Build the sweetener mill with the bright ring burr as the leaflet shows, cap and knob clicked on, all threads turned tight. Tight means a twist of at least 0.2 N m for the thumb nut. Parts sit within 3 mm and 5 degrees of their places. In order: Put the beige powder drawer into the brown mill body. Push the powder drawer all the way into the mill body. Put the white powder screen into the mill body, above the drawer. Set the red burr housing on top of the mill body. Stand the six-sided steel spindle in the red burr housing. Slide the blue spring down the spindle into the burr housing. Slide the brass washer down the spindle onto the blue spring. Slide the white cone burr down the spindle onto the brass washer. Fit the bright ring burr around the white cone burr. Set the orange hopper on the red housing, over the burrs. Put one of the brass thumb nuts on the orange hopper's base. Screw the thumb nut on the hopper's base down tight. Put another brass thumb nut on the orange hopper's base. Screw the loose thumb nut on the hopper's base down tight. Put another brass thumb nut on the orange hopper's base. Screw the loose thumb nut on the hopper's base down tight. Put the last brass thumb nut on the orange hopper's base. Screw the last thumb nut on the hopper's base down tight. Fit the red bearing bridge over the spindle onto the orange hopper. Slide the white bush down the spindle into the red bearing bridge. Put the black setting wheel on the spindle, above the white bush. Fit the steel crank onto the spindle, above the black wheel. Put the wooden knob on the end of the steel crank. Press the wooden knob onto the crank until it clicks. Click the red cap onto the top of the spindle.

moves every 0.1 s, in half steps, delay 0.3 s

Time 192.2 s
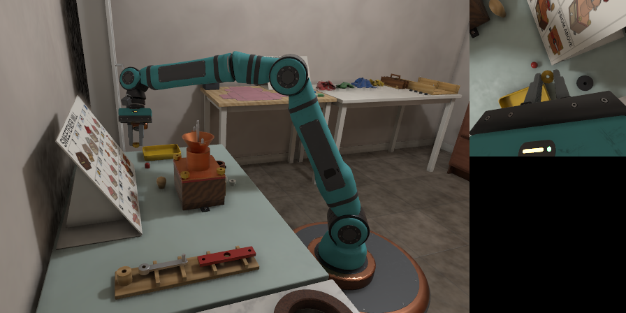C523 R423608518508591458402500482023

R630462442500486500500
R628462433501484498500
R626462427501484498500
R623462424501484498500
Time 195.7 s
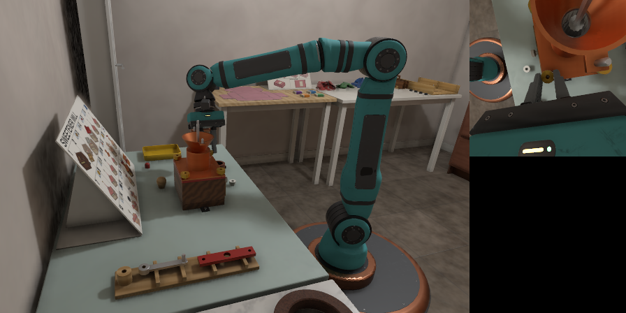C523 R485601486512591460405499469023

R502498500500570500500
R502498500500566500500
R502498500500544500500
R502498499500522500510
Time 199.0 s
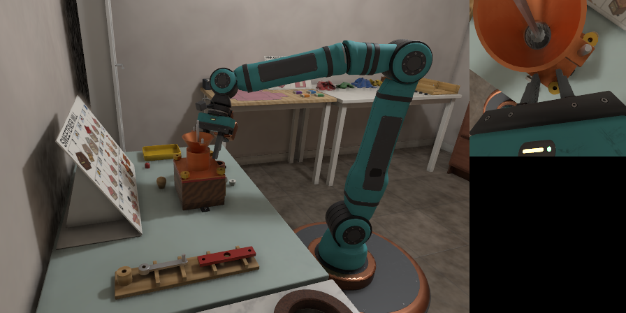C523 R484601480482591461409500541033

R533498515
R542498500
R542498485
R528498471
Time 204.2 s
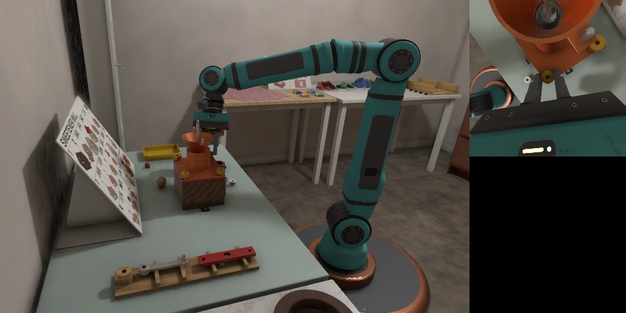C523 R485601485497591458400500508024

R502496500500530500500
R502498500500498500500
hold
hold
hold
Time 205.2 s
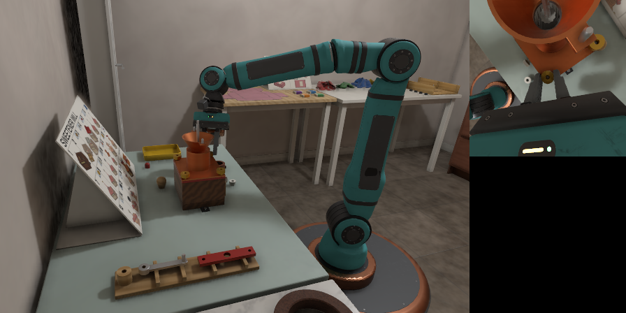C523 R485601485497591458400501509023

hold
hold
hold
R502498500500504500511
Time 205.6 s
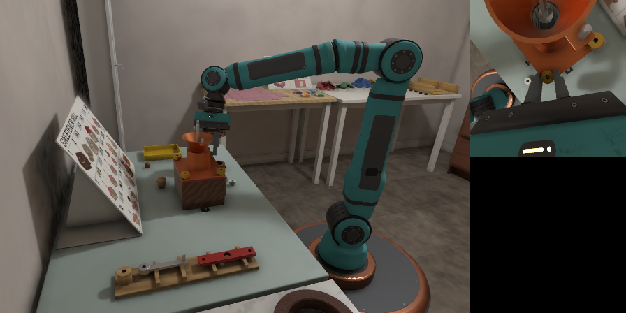C523 R485601485494590458401500515023

hold
hold
hold
R502494502
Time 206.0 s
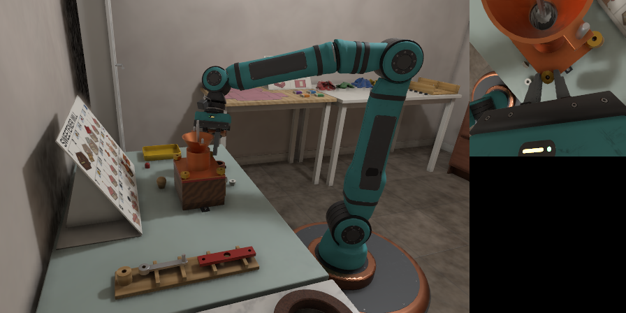C523 R485601485493590458401500516033

R504478510
R507460517
R512446520502496500500
R519446513502492500500
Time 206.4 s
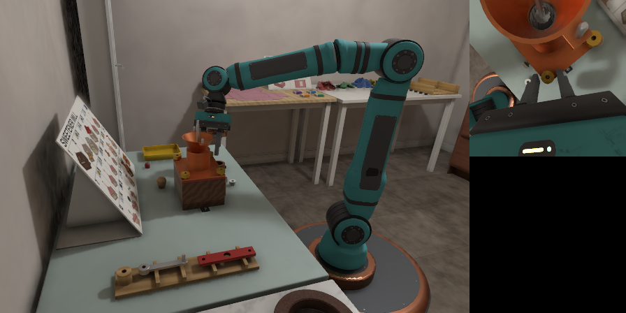C523 R485601486493590458402500517034

R535462492504480499500
R554478467506466499500
R577490438510448501500
R590492416514436501504
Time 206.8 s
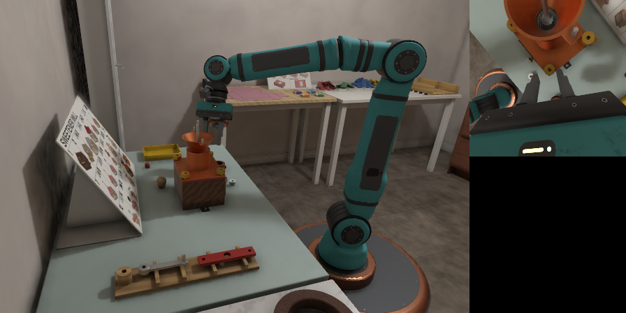C523 R487593488494591459401500514034

R594486400514432502500
R588478390514432504504
R580474385513434505500
R571472385511436506504
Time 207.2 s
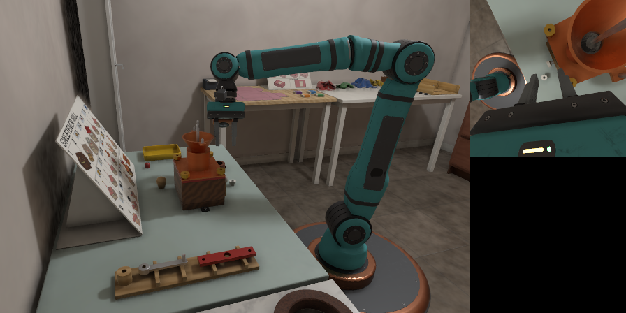C523 R500591477506594465402500483038

R551478389509442504500
R529486396509446505500
R502506395508446506500
R483524391506442508500
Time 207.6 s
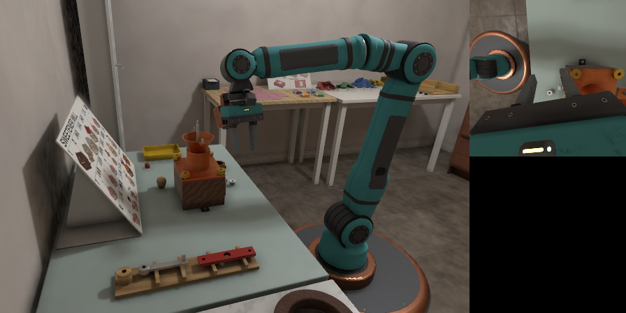C523 R514587457515596478416500445046

R472544384504438510500
R469554380505434512500
R468560380504430514500
R468562379503430514500
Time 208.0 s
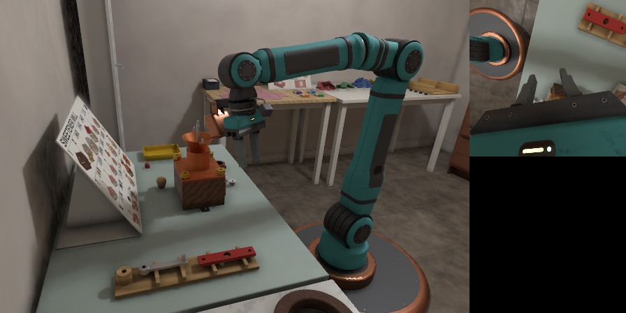C523 R513590435516598490444501417046

R467562378501428514500
R467562378500430515500
R465562380498432514500
R468558389497436514500
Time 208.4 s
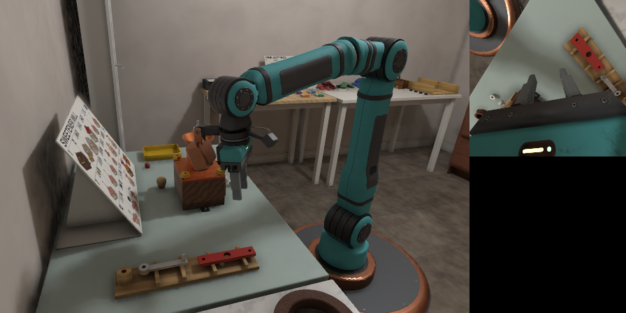C523 R508599417511599498479501402046

R477554416495452512500
R487544447497470508500
R494528476497486503500
hold
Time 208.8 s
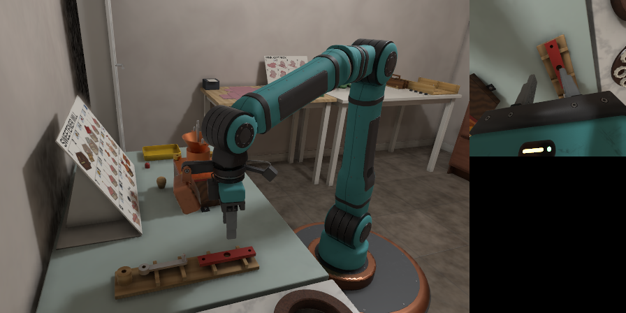C523 R502610396503600502521501402046

R498502499
hold
hold
hold
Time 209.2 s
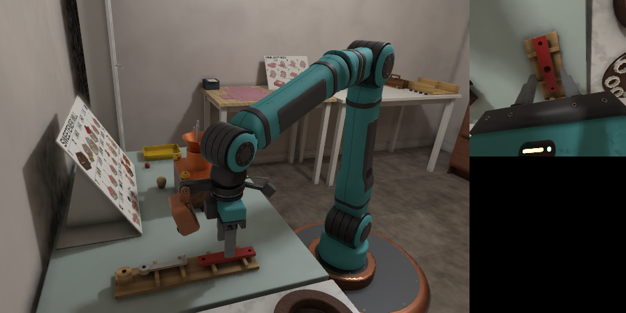C523 R501616391501600501530501405046

hold
hold
R499498504
hold
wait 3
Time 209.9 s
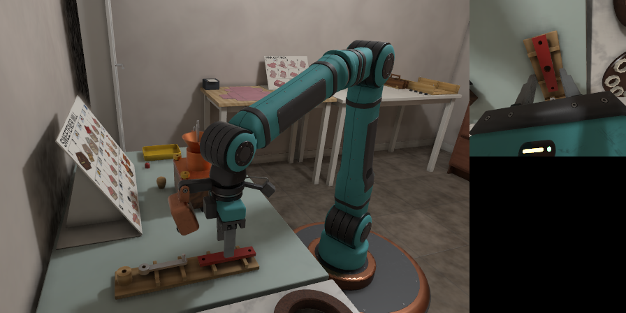C523 R500616391501600500530500405046

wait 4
R508502502499498502500
R511508504499496502500
R511520504
R506530502
R501532503
R501526503
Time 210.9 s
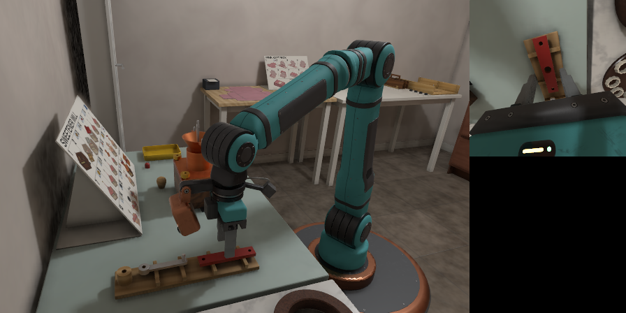C523 R501616391500600500531500405046

R501514503
hold
hold
R501498503500500500468
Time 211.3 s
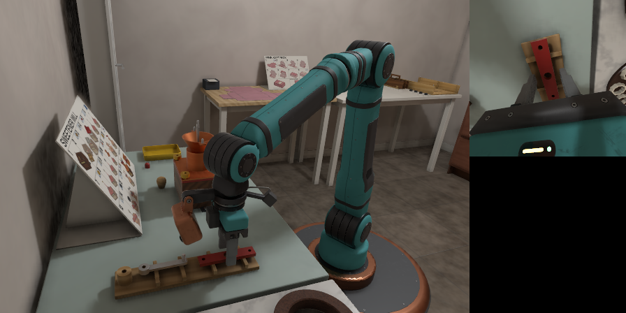C523 R502622391500600500532500405046

hold
hold
hold
hold
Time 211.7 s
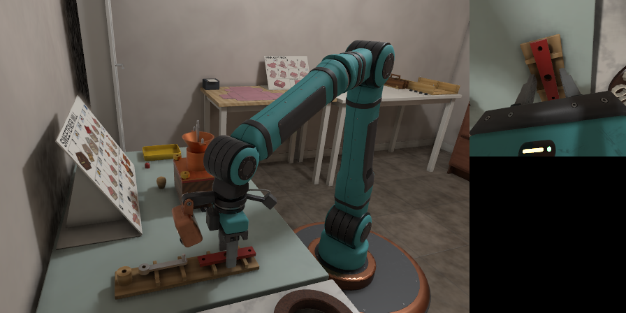C523 R502623391500600500532500405045

hold
R501476504498498499500
R498454512498494499500
R490432535500480500500
R483422560500464500500
R474410584500452500500
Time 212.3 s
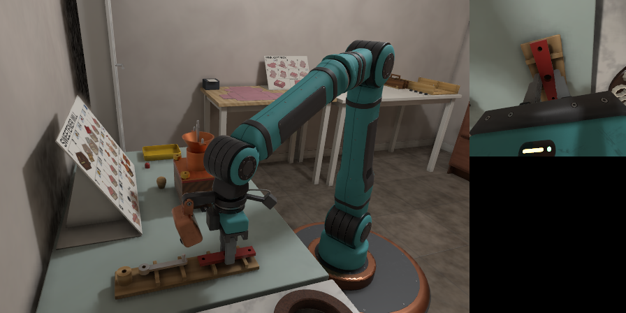C523 R502622391500600500532500405026

R470402599500444500500
R469398604500440500500
R468398604502438501500
R467398605502438501500
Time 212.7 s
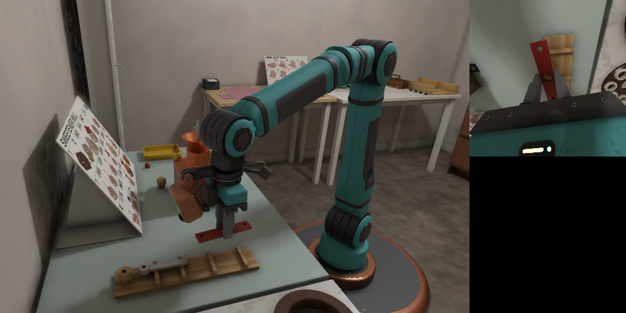C523 R499609400500600500549500413026

R467396606501438501500
R468396606500438500500
R470396606500438500500
R469398604503438501500
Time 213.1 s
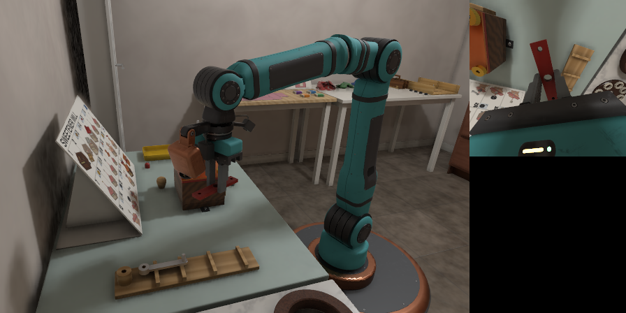C523 R493591419500600499578500437026

R469402604503438501500
R471418597502442501500
R473438591502446500500
R473460589502448500500
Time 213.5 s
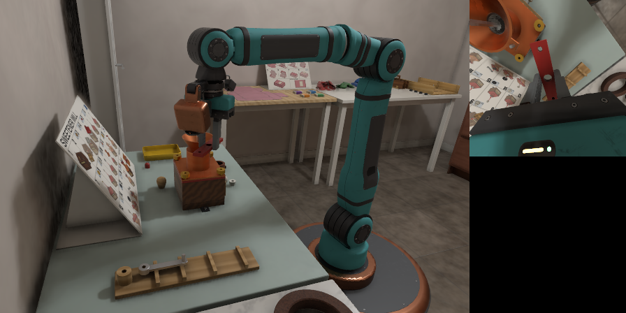C523 R487573437500600499596500471026

R472478591502448500500
R475504583502452500500
R480526566502462500500
R489548541502476500500
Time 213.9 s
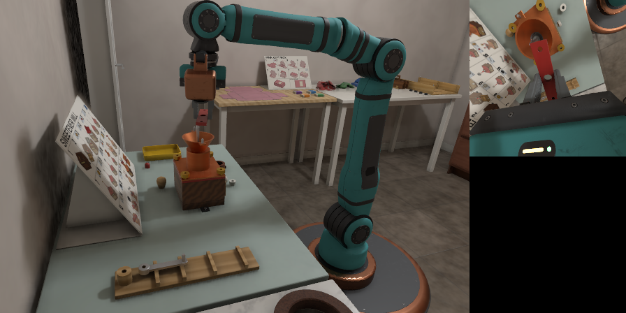C523 R482561454500600499600500506026

R497560518
R503560505
R504552499
R503532499
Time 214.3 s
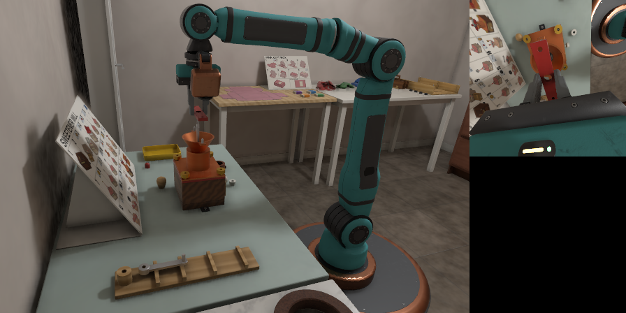C523 R478566467500600500595500531026

hold
R502500501
hold
hold
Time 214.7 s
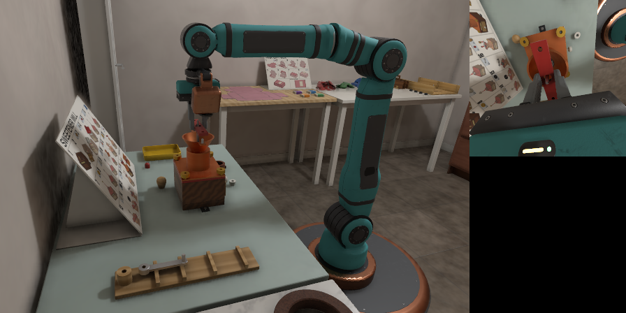C523 R478574467500600500595500532026

hold
hold
R503498499
hold
hold
R503496499
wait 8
R504502501
R501506503
R501510503497498501500
R501510503
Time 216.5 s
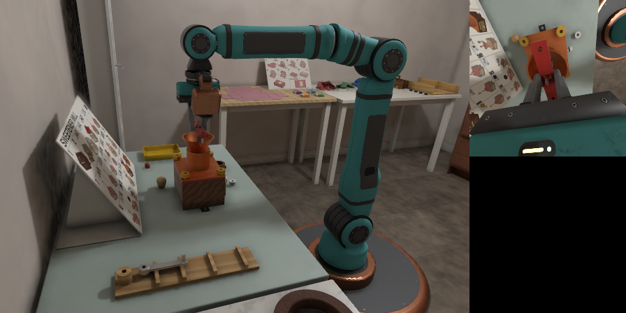C523 R478575467500600500595500532026

R504512501
R504512501
R502512501
R502492501
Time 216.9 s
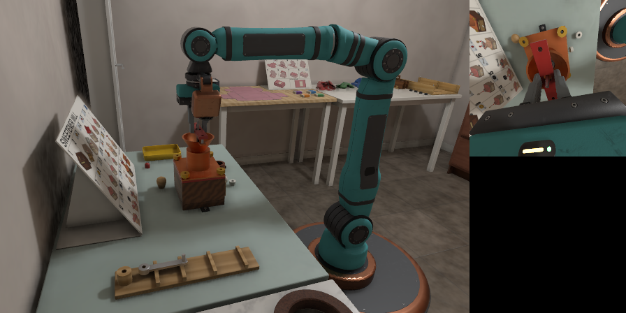C523 R478576467499600499595501533026

hold
hold
hold
hold
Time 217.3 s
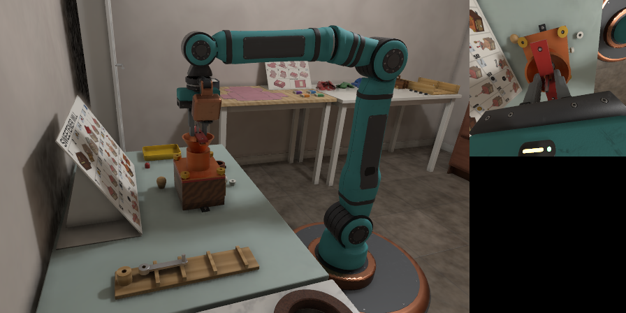C523 R478578467499600499595501533026

hold
R503498499
R503498497502502501500
hold
R504500499
R504500501
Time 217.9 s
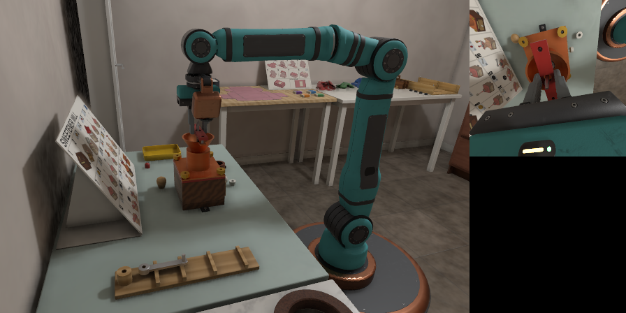C523 R478577467499600499595501533026

R503498503
hold
R501498503
R500498500
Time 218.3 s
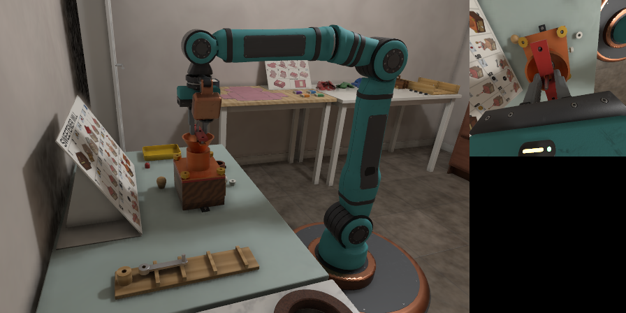C523 R478577467499600500595501532026

hold
R501498498
R501498496
R503498497
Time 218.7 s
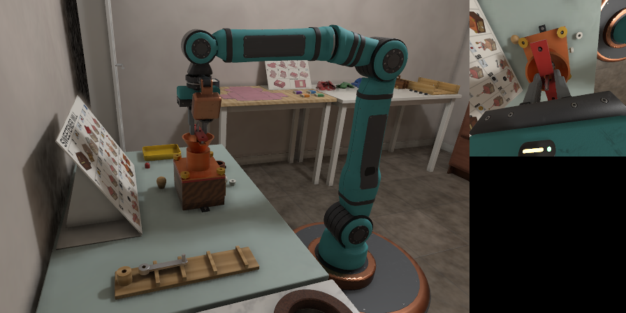C523 R478578467499600500595501532026

R504498499
R504500499
R504502501
R502504501
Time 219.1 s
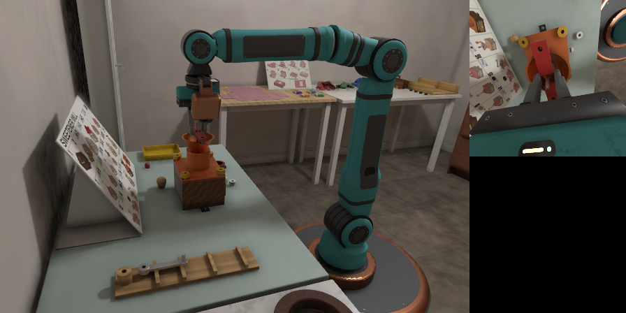C523 R478578467499600500595501532026

R502508501
R502510501
hold
R502502501
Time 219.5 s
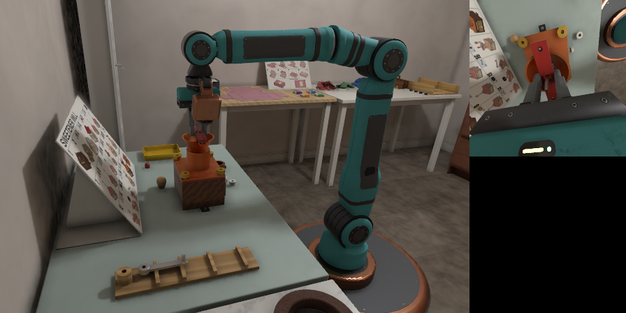C523 R478579467499600500595501532026

hold
hold
R502500501500500500512
hold
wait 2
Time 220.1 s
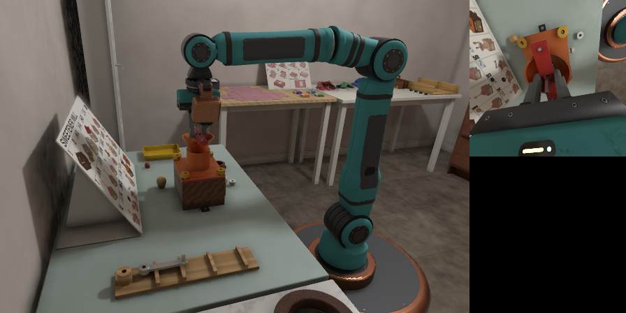C523 R478580467499600500595501532026

R504492501
R504472501
R504446501
R508414503500496500500
R513400506502490501500
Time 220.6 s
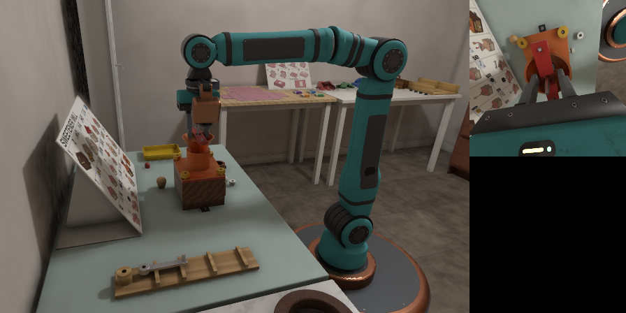C523 R478580467499600500595501532038

R523412514504480501500
R534444523508470503500
R549490535511454504500
R561530544513442506496
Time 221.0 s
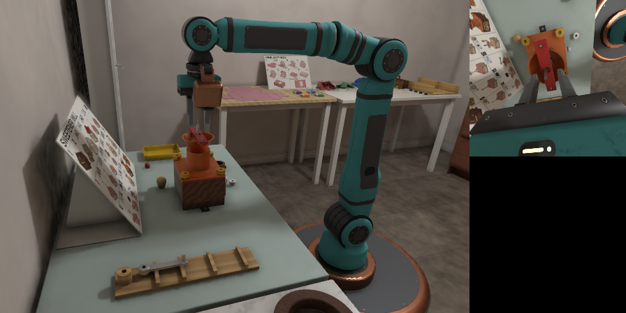C523 R479568468499600500594501534038

R572566551513430509500
R575592554514428512500
R566614546511436512500
R551626535508450509500
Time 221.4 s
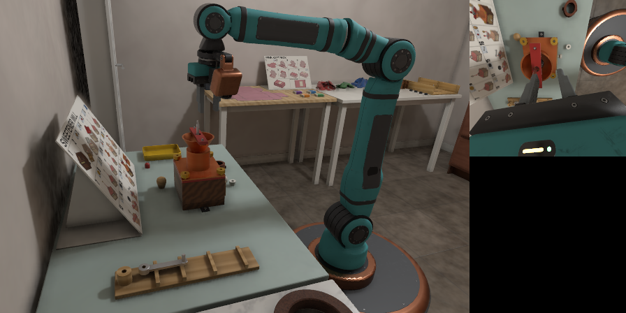C523 R486563473496600505582500557034

R536636525506462508500
R530640521504470507500
R529640518503476505500
R524632517502480504500
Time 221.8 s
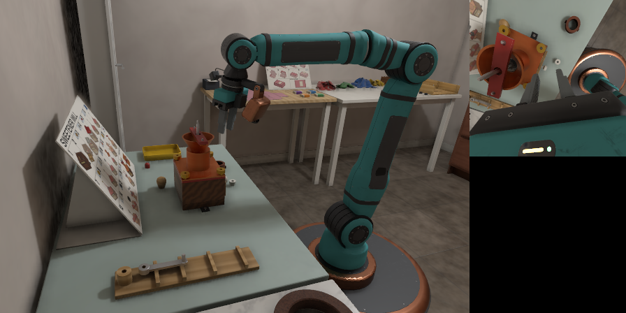C523 R498582481487599508554500584034

R518606511502486504500
R511576506501490502500
R507540502
hold
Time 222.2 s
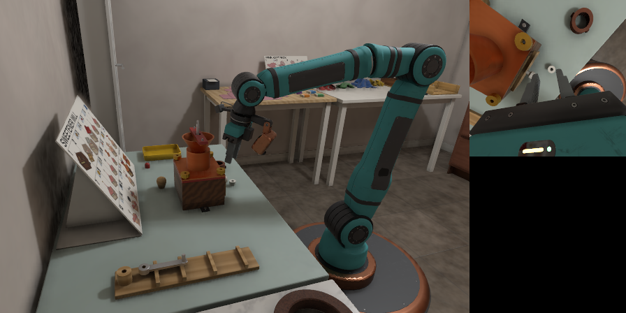C523 R502608485482598508539500592034

hold
hold
hold
hold
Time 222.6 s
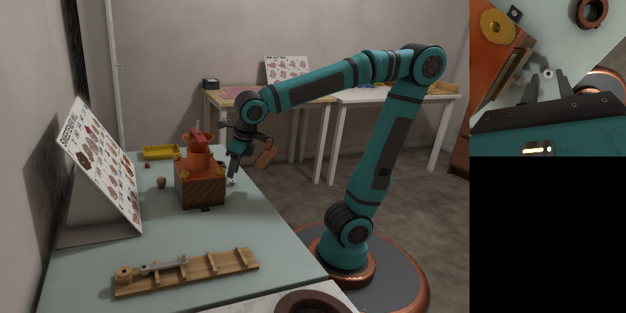C523 R504618485481598508534500594034

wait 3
R501512502
R501526502499500503500
R501536502
R503534501
R502522499
hold
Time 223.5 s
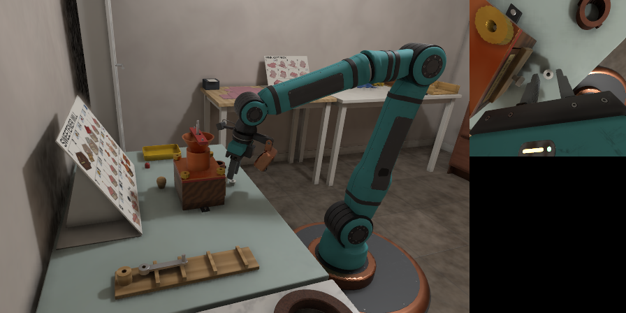C523 R503620486480598507535500594034

hold
hold
R501498502500500500478
hold
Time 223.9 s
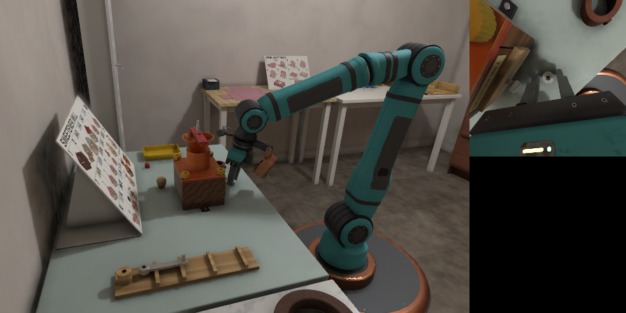C523 R503625485480598507535500594034

hold
hold
hold
hold
R502474499
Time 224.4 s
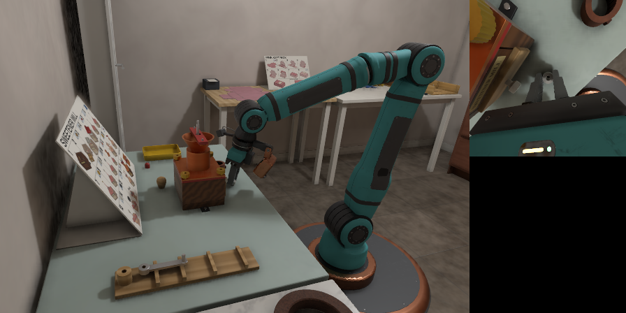C523 R503625486480598507535500594020

R499446498
R493406494
R486380490
R478362487
R472356483
R469354479
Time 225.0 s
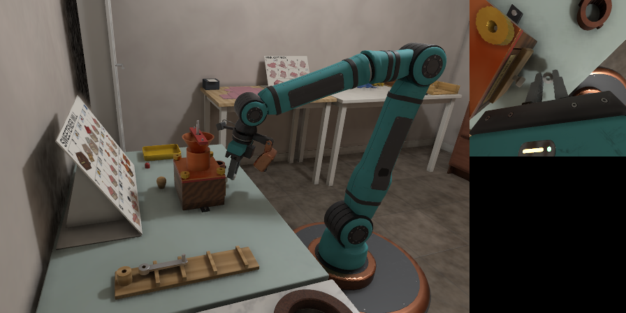C523 R503617485480598507535500594020

R466358478500502500500
R467376480
R464396479
R453408473
